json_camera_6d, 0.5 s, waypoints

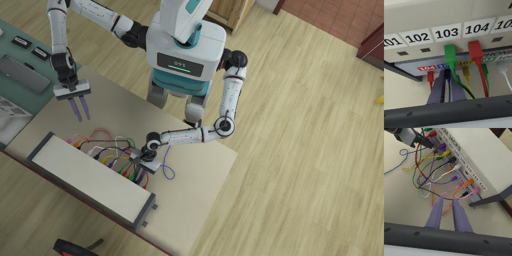R -470 -47 1115, 5 76 64, -93 27 -24, 24. L -263 255 1190, -40 78 49, -87 -49 7, 14. Base. Camera 2099, 13 -37 -92
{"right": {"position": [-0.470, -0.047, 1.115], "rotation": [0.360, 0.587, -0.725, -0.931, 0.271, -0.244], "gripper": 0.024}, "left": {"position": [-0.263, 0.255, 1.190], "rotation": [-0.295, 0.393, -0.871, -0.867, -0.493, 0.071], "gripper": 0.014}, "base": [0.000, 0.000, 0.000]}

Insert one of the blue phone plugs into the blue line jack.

{"right": {"position": [-0.471, -0.046, 1.115], "rotation": [0.360, 0.587, -0.725, -0.931, 0.271, -0.243], "gripper": 0.024}, "left": {"position": [-0.264, 0.255, 1.189], "rotation": [-0.296, 0.387, -0.873, -0.863, -0.500, 0.071], "gripper": 0.029}, "base": [0.000, 0.000, 0.000]}
